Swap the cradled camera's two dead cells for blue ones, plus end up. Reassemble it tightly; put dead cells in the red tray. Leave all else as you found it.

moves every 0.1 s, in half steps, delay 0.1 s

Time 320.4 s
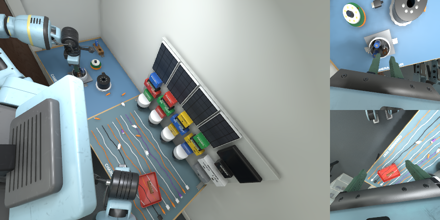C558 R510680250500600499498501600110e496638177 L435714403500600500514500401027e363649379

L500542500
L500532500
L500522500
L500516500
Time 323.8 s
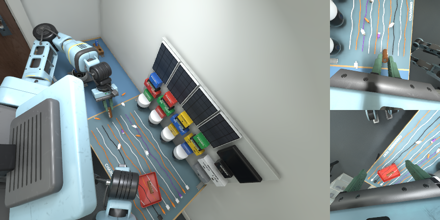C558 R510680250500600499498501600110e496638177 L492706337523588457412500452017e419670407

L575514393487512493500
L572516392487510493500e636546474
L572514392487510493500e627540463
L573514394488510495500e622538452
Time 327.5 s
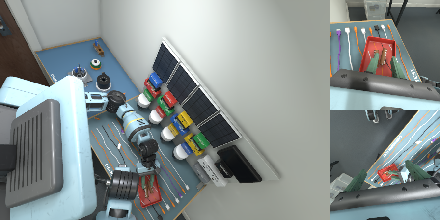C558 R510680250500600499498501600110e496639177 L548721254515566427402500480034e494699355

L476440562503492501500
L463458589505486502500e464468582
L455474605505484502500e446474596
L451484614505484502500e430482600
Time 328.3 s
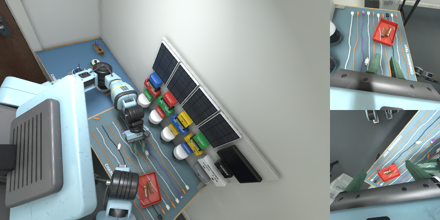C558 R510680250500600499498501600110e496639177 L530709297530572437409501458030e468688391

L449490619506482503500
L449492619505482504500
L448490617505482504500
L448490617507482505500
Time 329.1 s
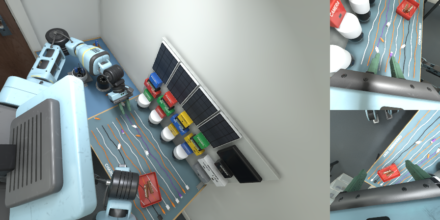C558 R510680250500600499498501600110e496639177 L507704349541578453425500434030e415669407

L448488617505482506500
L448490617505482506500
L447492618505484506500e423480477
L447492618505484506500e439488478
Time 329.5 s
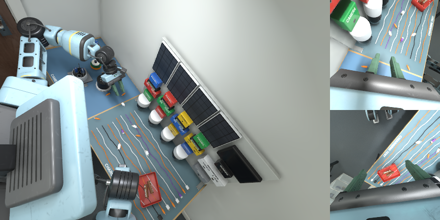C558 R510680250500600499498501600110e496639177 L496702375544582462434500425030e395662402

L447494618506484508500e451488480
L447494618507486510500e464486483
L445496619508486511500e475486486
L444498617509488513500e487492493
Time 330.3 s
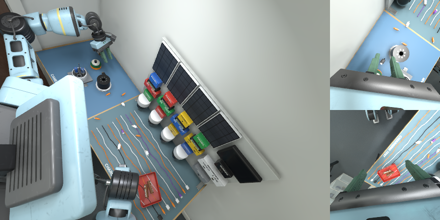C558 R510680250500600499498501600110e496639177 L472700427533592480449500414030e388658399

L445510619513496520500e537498515
L444512617515498524500e548500518
L442512618516500526500e559504521
L444512617516500526500e567510521
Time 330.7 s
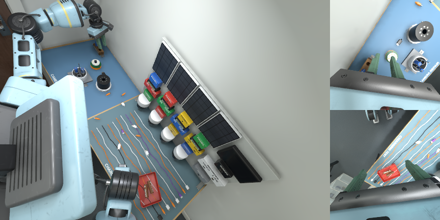C558 R510680250500600499498501600110e496639177 L459702453518598489450500413030e397658402

L453514601514500522500
L461514586512500519500
L465518575511500517500
L472540560507500514500
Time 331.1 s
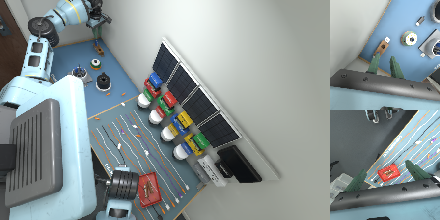C558 R510680250500600499498501600110e496639177 L449705473505600497450500413030e412662406

L480556544506500511500
L491552525
L498534510
L502516504
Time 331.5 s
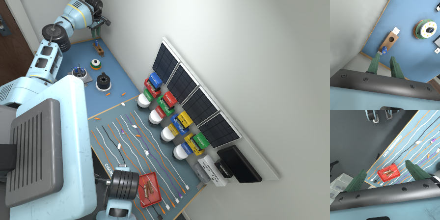C558 R510680250500600499498501600110e496639177 L446714479501600500450500413030e419667407

L503506501501500502500
hold
L500500500
hold
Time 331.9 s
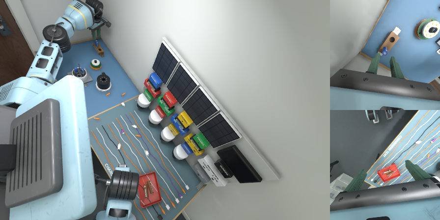C558 R510680250500600499498501600110e496639177 L447715479500600500450500413030e419667407

hold
hold
L501514502
L503528501
L503536501
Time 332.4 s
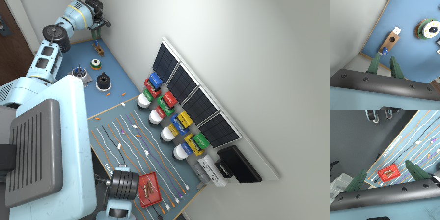C558 R510680250500600499498501600110e496639177 L447717479500600500450500413030e419668407

L500534500
L500528500
L500520500
L500512500
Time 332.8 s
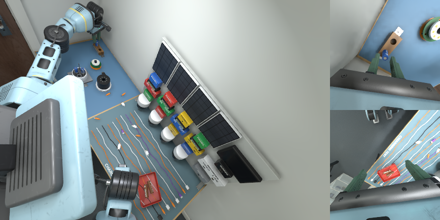C558 R510680250500600499498501600110e496639177 L447724479500600500450500413030e419669407

hold
hold
L500500500500500500477
L500500500
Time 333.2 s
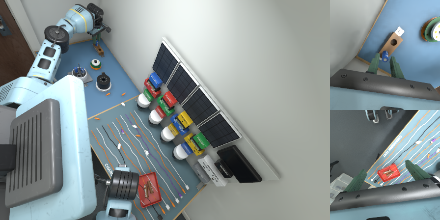C558 R510680250500600499498501600110e496639177 L447725479500600500450500413029e419669407

hold
hold
hold
hold
L500488500
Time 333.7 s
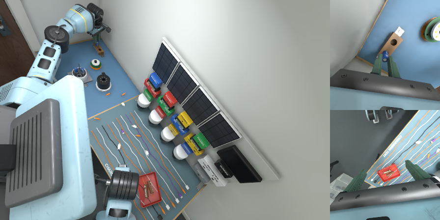C558 R510680250500600499498501600110e496639177 L447725479500600500450500413017e419669407

L500476500
L499466498
L500462500
L500458500e507504501
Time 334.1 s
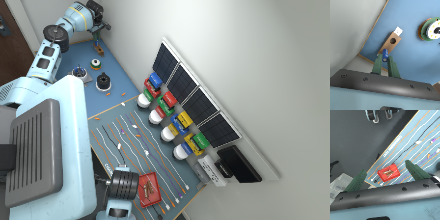C558 R510680250500600499498501600110e496639177 L447718479500600500450500413017e419667407

L502460499e511510499
L500460500e515508499
L500462500e522510500
L497450490500498500500e500498500
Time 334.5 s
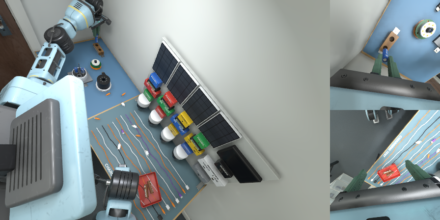C558 R510680250500600499498501600110e496638177 L447709479500600500450500413017e423669407

L496434475500494500500
L493436465503490501500
L495462460502490499500
L495488455497490499500
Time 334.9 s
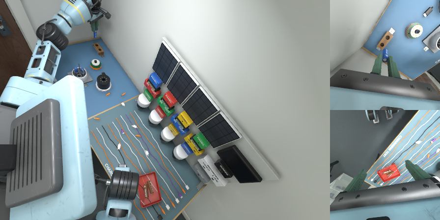C558 R510680250500600499498501600110e496639177 L446697472500600502455501411017e411664406

L495498455497488499500
L494496454499488498500e437476483
L491494439499484498500e432460477
L488494416499480498500e420458467
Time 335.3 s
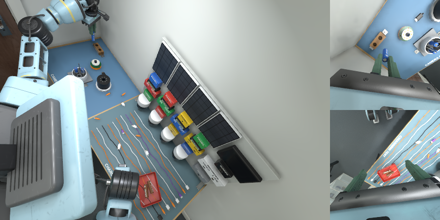C558 R510680250500600499498501600110e496639177 L444696461500600501465501406017e397659402

L486496399499476498500e414472461
L485496388497472499500e420482458
L484494382497470499500e425486456
L483494380497470499500e431488455
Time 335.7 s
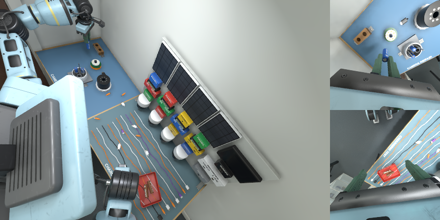C558 R510680250499600499498501600110e496639177 L441695438500600501484501401017e379654393

L484494382497470499500e437490454
L485494384497470499500e447490455
L487500392497472499500e453504461
L488510412499478498500e462512470
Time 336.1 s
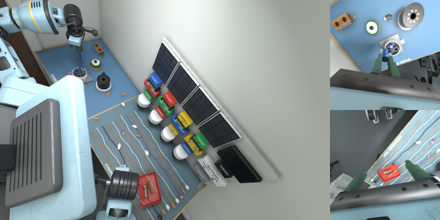C558 R510680250500600499498501600110e496639177 L437694413500600501506501400017e366653384

L492526437499484498500
L495546464497490499500
L499560485
L501564497500500500500
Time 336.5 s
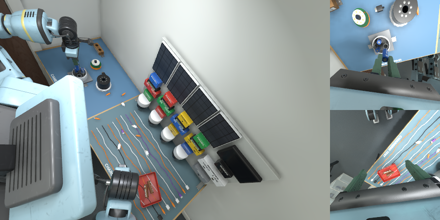C558 R510680250500600499498501600110e496638177 L435703403500600500514500401017e362655380

L500558500
L500542500
L500524500e499512503
L500510500
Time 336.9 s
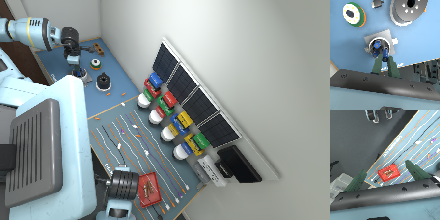C558 R510680250500600499498501600110e496638177 L435713403500600500514500401017e361657380

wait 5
L500500500
hold
hold
hold
L498504501
L498506501
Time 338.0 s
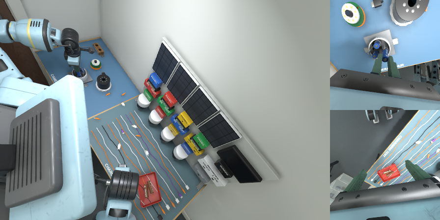C558 R510680250500600499498501600110e496638177 L435714403500600500514500401017e361657380

L500508500
L500510500
L500510500
L500510500
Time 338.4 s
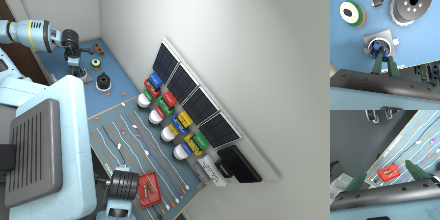C558 R510680250500600499498501600110e496638177 L435716403500600500514500401017e361658380

L500510500
L500510500
L500510500
L500510500
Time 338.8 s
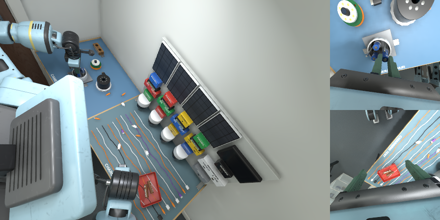C558 R510680250500600499498501600110e496638177 L435718403500600500514500401017e361658381

L500510500
L500510500
L500510500
L500510500
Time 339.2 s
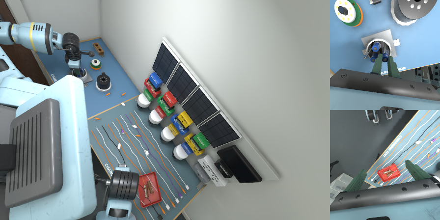C558 R510680250500600499498501600110e496638177 L435721403500600500514500401017e361658381

L500510500
L500510500
L500510500
L500508500
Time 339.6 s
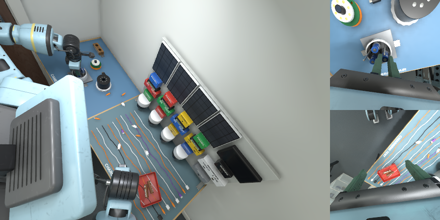C558 R510680250500600499498501600110e496638177 L435723403500600500514500401017e362659381

hold
hold
L500502500500500500510
hold
hold
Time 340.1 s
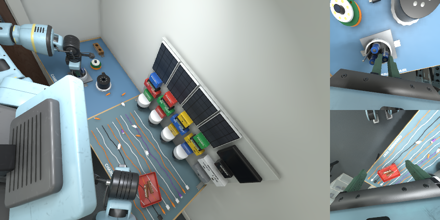C558 R510680250500600499498501600110e496638177 L435723403500600500514500401017e362659381

hold
hold
hold
hold
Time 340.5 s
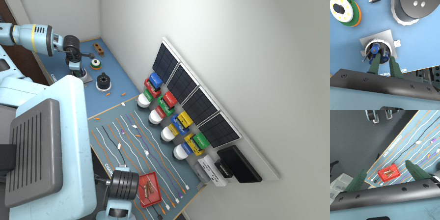C558 R510680250500600499498501600110e496638177 L435723403500600500514500401027e362659381

L500484500e499502498
L500464500e498498496
L499440503500498500500e501492497
L502424508500492500540
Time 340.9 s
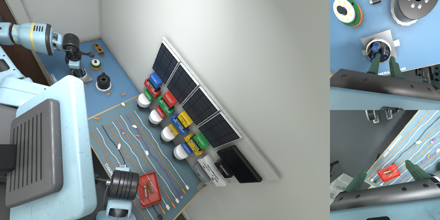C558 R510680250500600499498501600110e496639177 L435718403500600500514500401027e361658381

L509440527500474500540
L519466549498454501540
L527490569497428499535e543484534
L533502580499408498500e549488538
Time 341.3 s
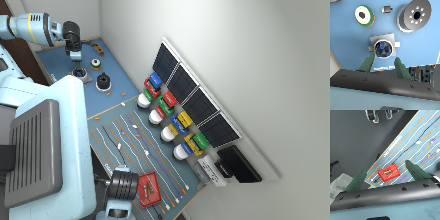C558 R510680250500600499498501600110e496638177 L438707411500600500539500408071e367653385

L533508575502398499500e550488535
L532508567502396499500e548488531
L530508557502396499500e546490528
L529510551502396499500e542494523
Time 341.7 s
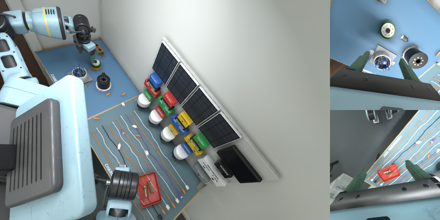C558 R510680250500600499498501600110e496638177 L445708427500600500592500461084e378651392

L527518547501396497500e541496522
L525528543499404498500e538500521
L518546531500428500500e532504517
L512558519502454499500e521512514
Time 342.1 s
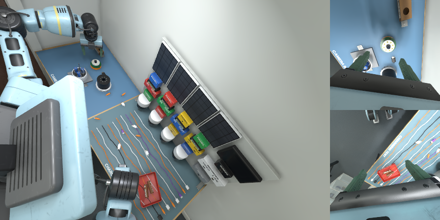C558 R510680250500600499498501600110e496638177 L451713437500600500594500533084e387651397

L505550509502476499500
L502532504
L498516501
L500504500
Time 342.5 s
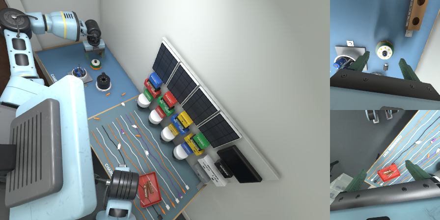C558 R510680250500600499498501600110e496639177 L452723438500600500588500548084e388653398

hold
hold
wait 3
L500514500
L500528500
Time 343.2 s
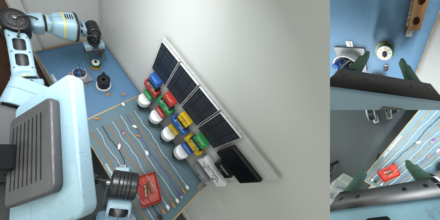C558 R510680250500600499498501600110e496639177 L452723438500600500588500548084e388653398

L502544499
L502554499
L500552500
L500540500
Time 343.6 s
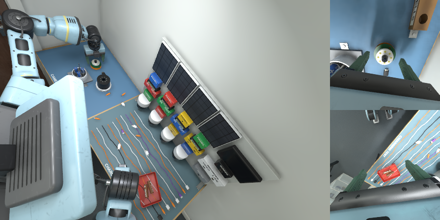C558 R510680250500600499498501600110e496639177 L452733438500600500588500548084e390655399

L500528500e505512504
L500522500e502512504
L500514500
L500506500
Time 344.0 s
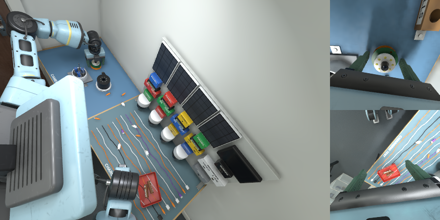C558 R510680250500600499498501600110e496639177 L452739438500600500588500548084e391657400

L500502500
L500500500500500500471
hold
hold
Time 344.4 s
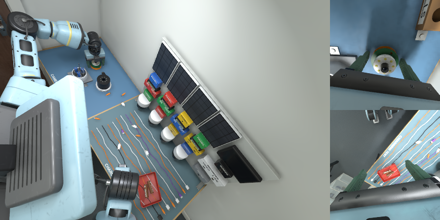C558 R510680250500600499498501600110e496639177 L452740438500600500588500548076e391657400

hold
hold
hold
L500490500
L500476500
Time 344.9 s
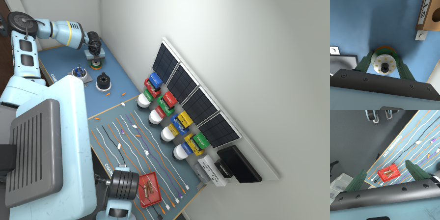C558 R510680250500600499498501600110e496639177 L452739438500600500588500548067e391656400

L500456500
L500438500
L500422500e486486491
L499412498e486488491
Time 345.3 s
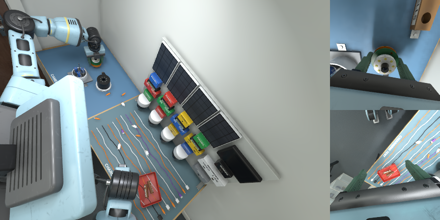C558 R510680250500600499498501600110e496638177 L452728438500600500588500547067e389653398

L495414491e485484488
L487422480e480480483
L476444458
L464468440
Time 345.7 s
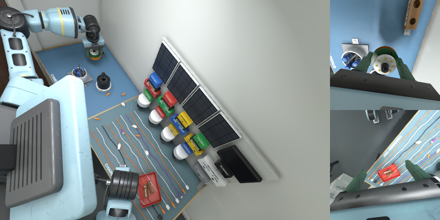C558 R510680250499600499498501600110e496639177 L450711435500600501588499547067e383649394

L458486427
L456496424e443486455
L456502424e445494454
L459504431e450494456
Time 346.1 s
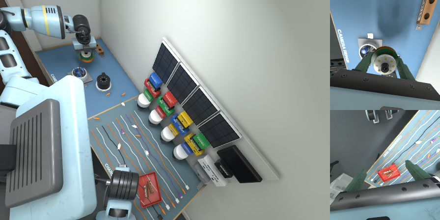C558 R510680250500600499498501600110e496639177 L441708419500600501588499547067e370645384

L468510447e464496465
L479516464e476500476
L490520480e488504490
L496518493
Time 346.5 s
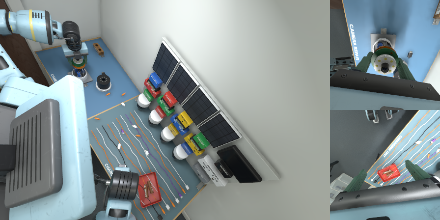C558 R510680250500600499498501600110e496639177 L435710409500600500588500547067e364645378

L499512498
hold
hold
hold
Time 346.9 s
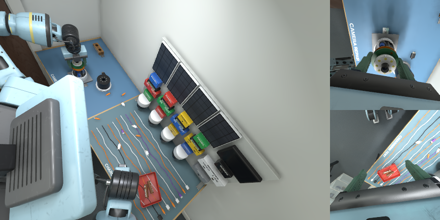C558 R510680250500600499498501600110e496638177 L434713408500600500588500547067e364645378

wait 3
L500500500
L500504500500502500500
L500508500
L500506500
L500506500
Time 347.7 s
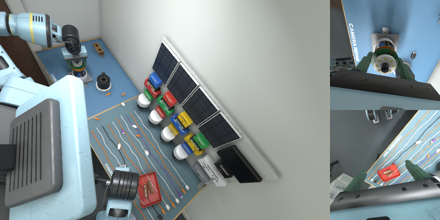C558 R510680250500600499498501600110e496638177 L434714409500600500588500547067e364646379

L500506500
L500506500
L500504500
L500506500
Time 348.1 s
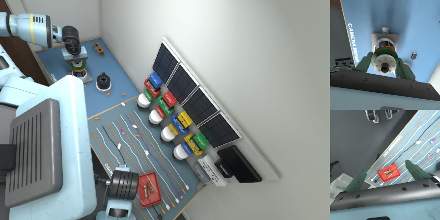C558 R510680250500600499498501600110e496638177 L434715408500600500588500547067e364646379

L500508500
L500508500
L500508500
L500510500
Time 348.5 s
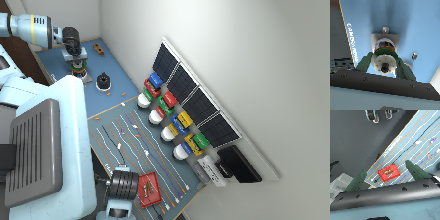C558 R510680250500600499498501600110e496638177 L434717408500600500588500547067e365646379

L500510500
L500508500
L500508500
L500508500
